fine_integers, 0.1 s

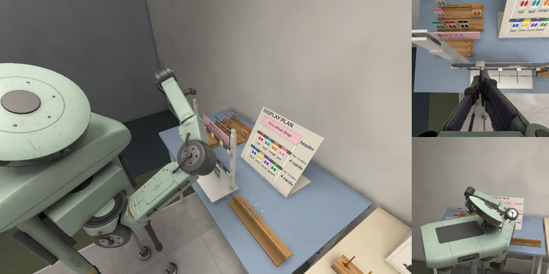R 206 504 283, 14 33 -93, 86 -50 -4, 1. Base. Camera 681 -103 747, -44 67 -60, 86 51 -7
20626,50450,28312,-25138,-14325,-4288,92,0,0,0

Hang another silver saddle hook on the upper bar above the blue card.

20565,50421,27755,-25139,-14331,-4285,0,-2,2,0
